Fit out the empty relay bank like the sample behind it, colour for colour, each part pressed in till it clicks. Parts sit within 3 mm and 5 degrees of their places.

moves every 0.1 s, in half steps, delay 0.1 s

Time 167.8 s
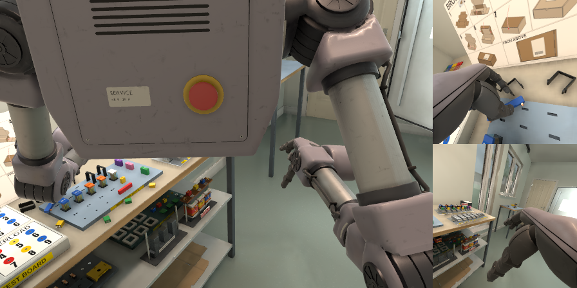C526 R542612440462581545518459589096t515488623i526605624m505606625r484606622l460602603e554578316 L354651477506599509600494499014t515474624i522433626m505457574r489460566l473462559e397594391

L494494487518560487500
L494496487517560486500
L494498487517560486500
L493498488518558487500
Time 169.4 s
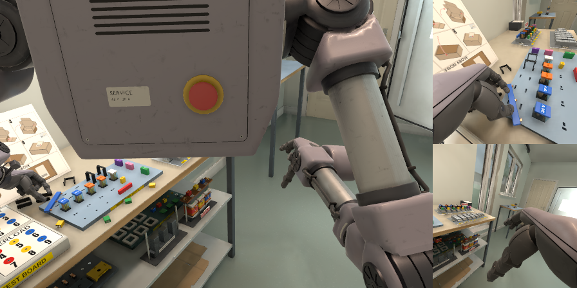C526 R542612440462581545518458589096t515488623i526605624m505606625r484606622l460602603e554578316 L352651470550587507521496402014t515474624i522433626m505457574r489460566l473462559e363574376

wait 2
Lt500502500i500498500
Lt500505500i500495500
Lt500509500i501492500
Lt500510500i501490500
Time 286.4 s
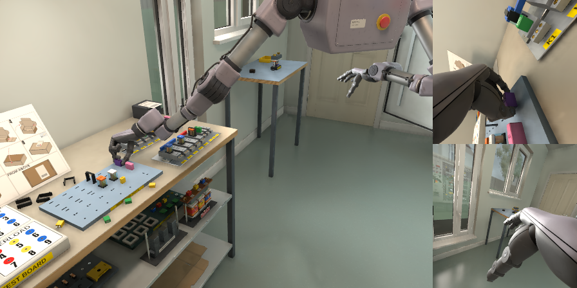C526 R647612622452581534495459591096t515488623i526605624m505606625r484606622l460602603e689578505 L394656535470582451592511462016t516479625i522435626m505460609r489460566l473462559e494578517

Lt503482495
hold
hold
L500484500t500499500m500499501
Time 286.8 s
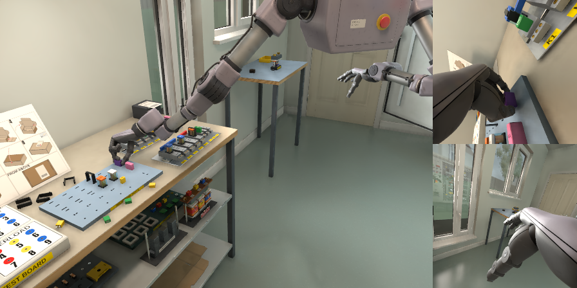C526 R647612622452581534495459591096t515488623i526605624m505606625r484606622l460602603e689578505 L394656535470582451592511462016t516477625i522434626m505459611r489460566l473462559e494578516

L501466502t500498499
L512440511t500498500m500498501
L527424527t501493500m500499501
L554424549t501489500
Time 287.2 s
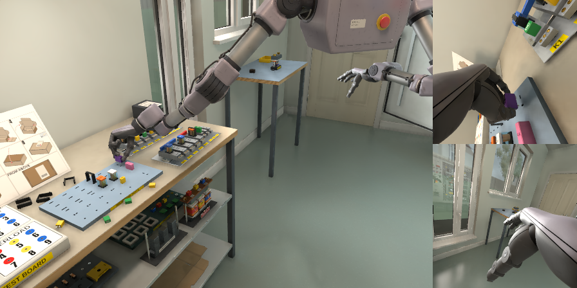C526 R647612622452581534495459591096t515488623i526605624m505606625r484606622l460602603e689578505 L396647536470582451592511462019t515483625i522439626m505458612r489460566l473462559e491571504

L575430568t502484499
L591444580500498500500
L595458585
L597470588
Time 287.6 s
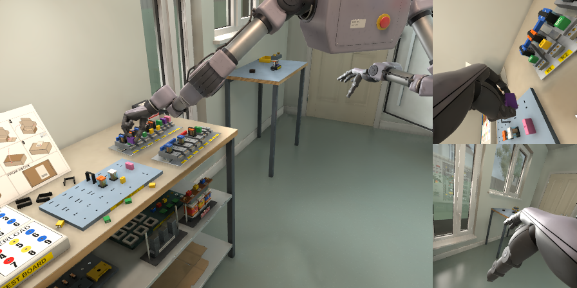C526 R647612622452581534495459591096t515488623i526605624m505606625r484606622l460602603e689578505 L412633550469582451592512462018t515480626i522437626m505458613r489460566l473462559e490568499

L597478588499498498500t501493497m500501499
L600484591m500502498
L598490592t501491496m500502497
L598496592500498500500t502487496m500502498
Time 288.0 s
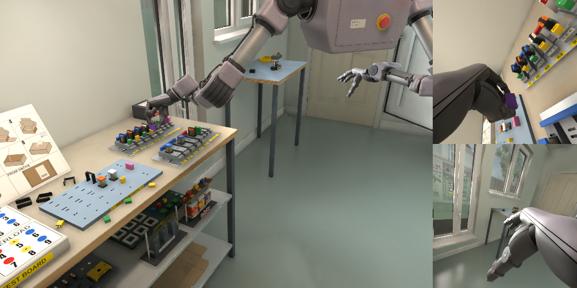C526 R647612622452581534495458591096t515488623i526605624m505606625r484606622l460602603e689578505 L432629569470582451592512463018t515482624i522438626m505459611r489460566l473462559e503584510

L599502590t502484497m500500501
L597510588t503480498m500499502
L597516588499498498500
L596524587t500496501m500498501
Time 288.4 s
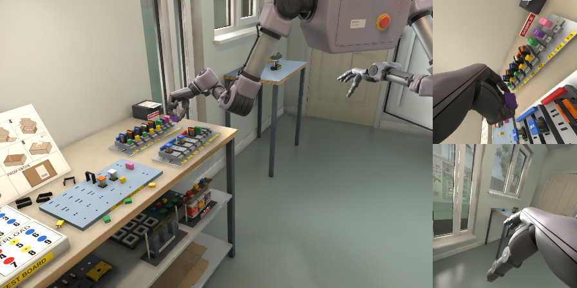C526 R647612622452581534495458591096t515488623i526605624m505606625r484606622l460602603e689578505 L453630588470582451593512464016t515478624i522435626m505460611r489460566l473462559e523596530

L592534585t500496500m500498501
L584552576t500496500
L570562562t501493500
L541558536t502490499m500501500
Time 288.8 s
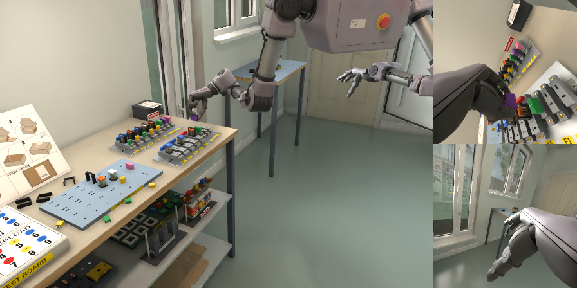C526 R647612623452581534495458591096t515488623i526605624m505606625r484606622l460602603e689578505 L471638605471582450593511464019t514482626i522438626m505458612r489460566l473462559e540598546

L514544514t502486499
L501526502
L499512498
L500504500
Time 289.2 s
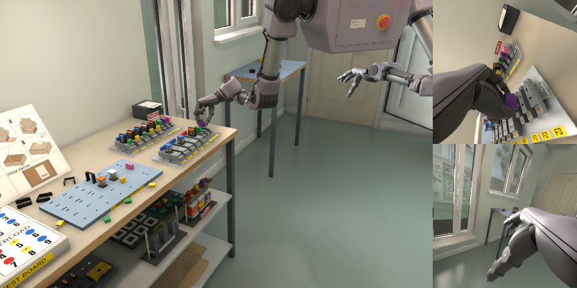C526 R647612622452581534495459591096t515488623i526605624m505606625r484606622l460602603e689578505 L475646608471582450593511464018t514481626i522437626m505459612r489460566l473462559e541597548

hold
hold
L496504501499492498500
L494508502497486497500
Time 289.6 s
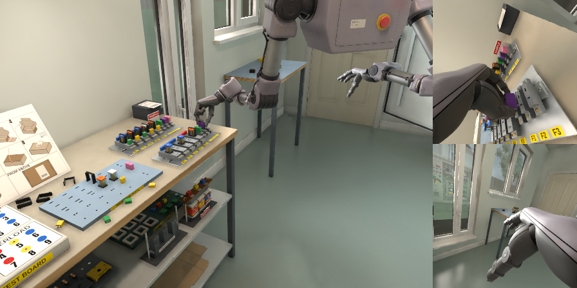C526 R647612622452581534495459591096t515488623i526605624m505606625r484606622l460602603e689578505 L475647608473582449594510466018t514481626i522437626m505459612r489460566l473462559e541597549

L494506505497488497500
L498506501499492498500
L499506498
L502508499
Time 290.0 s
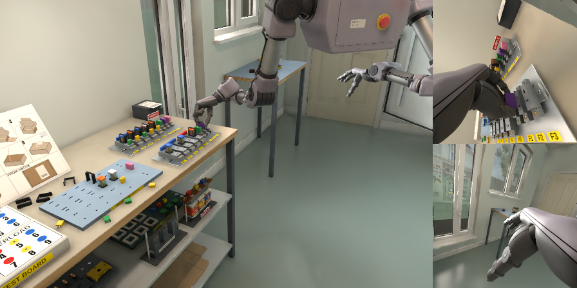C526 R647612622452581534495459591096t515488623i526605624m505606625r484606622l460602603e689578505 L474648608477581447596509472018t514481626i522437626m505459612r489460566l473462559e540596553

hold
hold
Lt502493497m500499500
Lt502492496
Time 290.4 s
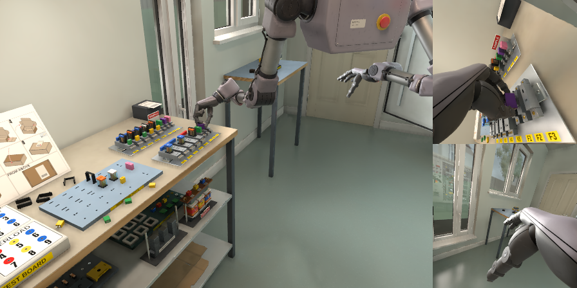C526 R647612622452581534495459591096t515488623i526605624m505606625r484606622l460602603e689578505 L474649608477581447596509472018t514481626i522437626m505459612r489460566l473462559e540596553

Lt502490495
Lt502487495
L502504499t502484496m500498502
L502506499t503481498m500498503
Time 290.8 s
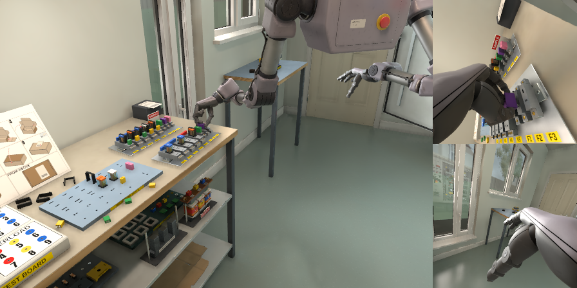C526 R647612622452581534495459591096t515488623i526605624m505606625r484606622l460602603e689578505 L474649608477581447596509472017t515480623i522437626m505459611r489460566l473462559e540596553

L503508497
L503514497t500495502m500500501
L503520495t501493501m500500502
L505526493t502490501m500500503
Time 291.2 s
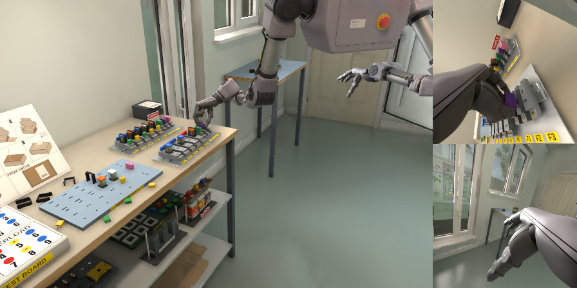C526 R646612623452581534495458591096t515488623i526605624m505606625r484606622l460602603e689578505 L474649609477581447596510472018t514482625i522438626m505460609r489460566l473462559e540596553

L509530489t502487500m500498505
L513534487t503484499m500496506
L514538486t504481498m500494507
L516538484
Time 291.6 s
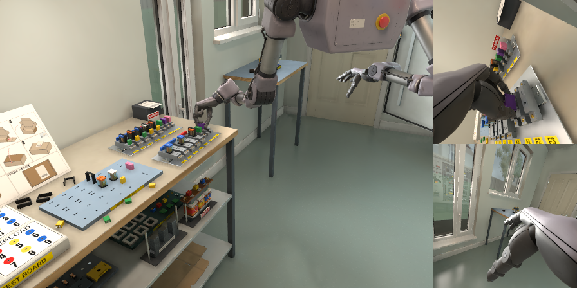C526 R646612623452581534495458591096t515488623i526605624m505606625r484606622l460602603e689578505 L474650609476581447596510472018t513483626i522440625m505461608r489460566l473462559e540596554

hold
hold
hold
L510520484
L507504486
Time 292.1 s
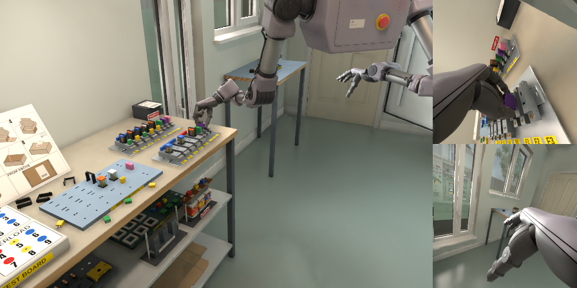C526 R646612623452581534495458591096t515488623i526605624m505606625r484606622l460602603e689578505 L474650609476582447596510472018t512483626i522439625m505460607r489460566l473462559e540596554

L504496489
L502492496t502495497m500500503
L500486500t501496496m500500503
L500480503t500498495
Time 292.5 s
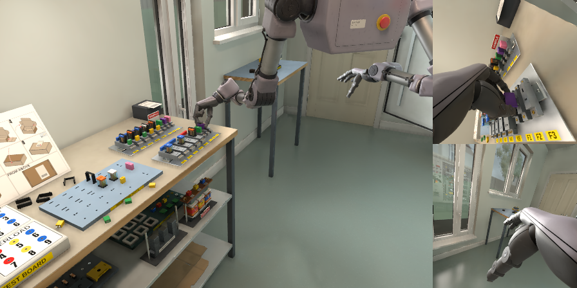C526 R647612622452581534495459591096t515488623i526605624m505606625r484606622l460602603e689578505 L474648608477582447596509472018t516481626i522437626m505460611r489460566l473462559e540596553

L498484501t501491494m500497504
L500492500t501485495m500494504
Lt502479497m500492504
L500500500
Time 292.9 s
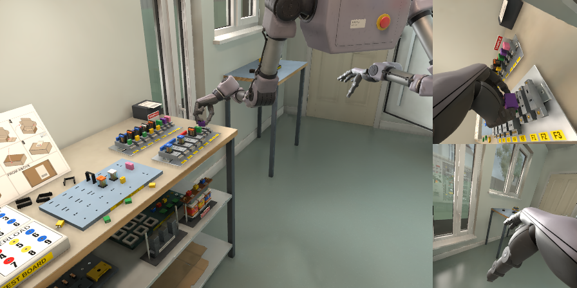C526 R647612622452581534495459591096t515488623i526605624m505606625r484606622l460602603e689578505 L474645608477582447596509472018t516481622i522438626m505460612r489460566l473462559e540596552

hold
hold
L499484498
L495468491
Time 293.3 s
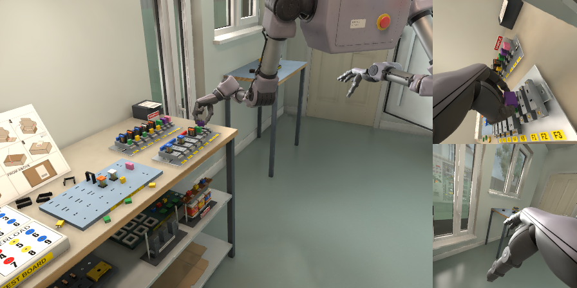C526 R647612622452581534495459591096t515488623i526605624m505606625r484606622l460602603e689578505 L474645608477581447596509472018t517477623i522434627m505455613r489460566l473462559e540596552

L480458464497502503500
L462458430495504504500
L447466403494506505500
L442476390493508504500
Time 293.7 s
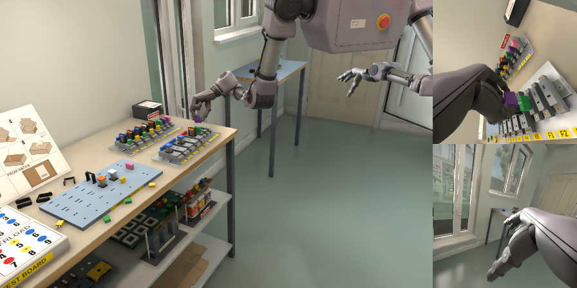C526 R647612622452581534495459591096t515488623i526605624m505606625r484606622l460602603e689578505 L469637598474580446595510470018t517477623i522434627m505455613r489460566l473462559e534598539

L439484387493508504500
L438490382492508506500
L437496381492508506500
L438500382492508506500
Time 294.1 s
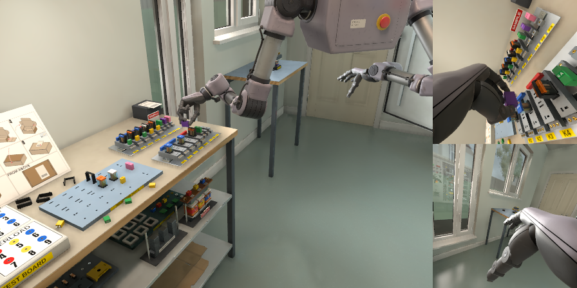C526 R647612622452581534495459591096t515488623i526605624m505606625r484606622l460602603e689578505 L456634574468576444592512464018t517477623i522434627m505455613r489460566l473462559e521594513

L436504384494508505500
L437510381494510505500
L438514382493510504500
L439520384491508505500
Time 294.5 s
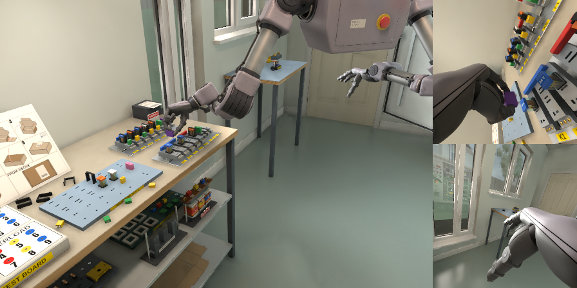C526 R647612622452581534495459591096t515488623i526605624m505606625r484606622l460602603e690578505 L443635550462572443589513457018t517477623i522434627m505455613r489460566l473462559e506577490

L439526387492508506500
L440534388494508505500
L446548399495508504500
L456560417495506504500
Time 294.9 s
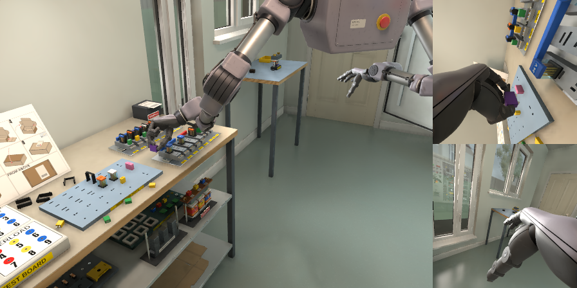C526 R647612622452581534495459591096t515488623i526605624m505606625r484606622l460602603e689578505 L431640529456568441587514452018t517477623i522434627m505455613r489460566l473462559e500566481

L475560448
L492546481
L499526498
L500512500
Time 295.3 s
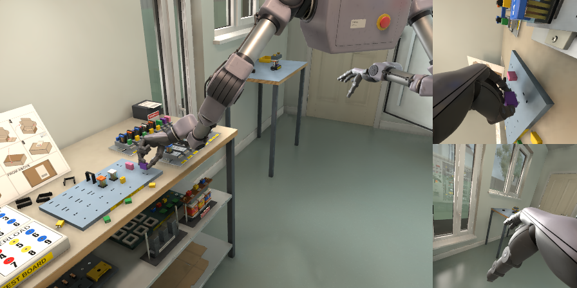C526 R647612622452581534495459591096t515488623i526605624m505606625r484606622l460602603e689578505 L425651517454566441585514449018t517477623i522434627m505455613r489460566l473462559e503569481

L500504500
hold
hold
hold
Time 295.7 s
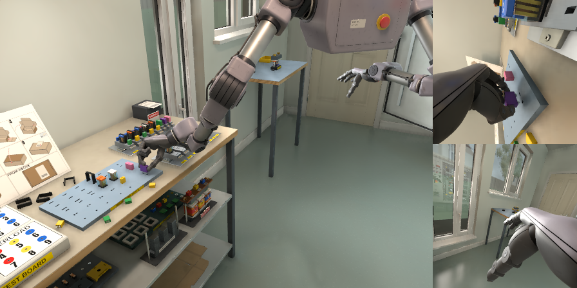C526 R647612622452581534495458591096t515488623i526605624m505606625r484606622l460602603e689578505 L425652517454566441585514449018t517477623i522434627m505455613r489460566l473462559e504571482

L500502500502502499500
L498506501
L498506501502502499500
hold
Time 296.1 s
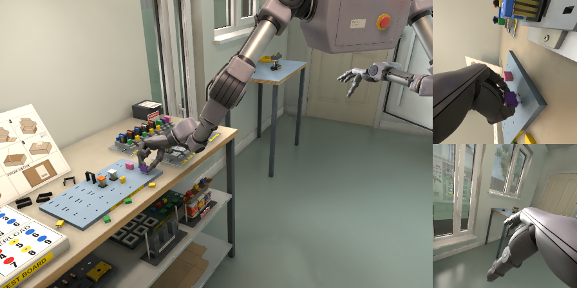C526 R647612622452581534495459591096t515488623i526605624m505606625r484606622l460602603e689578505 L425653517454567442585514448018t517477623i522434627m505455613r489460566l473462559e505571482

L500504500502500499500
L500508500t499498502m500506497
L501510502t500491501m500509496
L501508502t501487500m500509496
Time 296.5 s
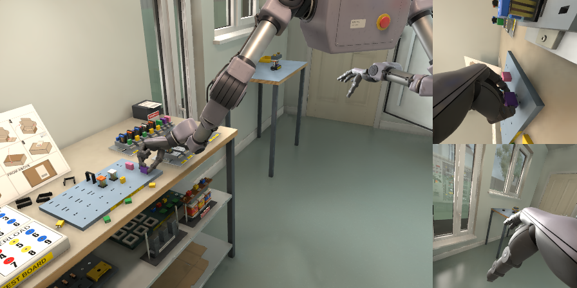C526 R647612622452581534495458591096t515488623i526605624m505606625r484606622l460602603e689578505 L425654517454568443585514448017t515480625i522436626m505460611r489460566l473462559e505572483

L502508499t502487500m500503499
Lt503487500m500496502
L502506496m500491504
hold
